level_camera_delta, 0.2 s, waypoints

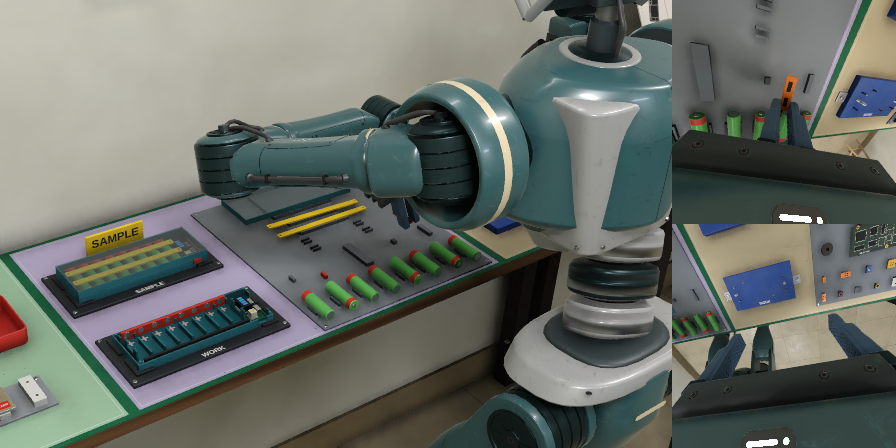R 434 693 1646, 0 100 0, 80 0 60, 110. L 162 877 1485, 27 94 20, 77 -33 54, 11. Base. Camera 934, 2 52 86, 100 -5 0

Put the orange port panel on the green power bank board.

L499486503516498476489 B500500500
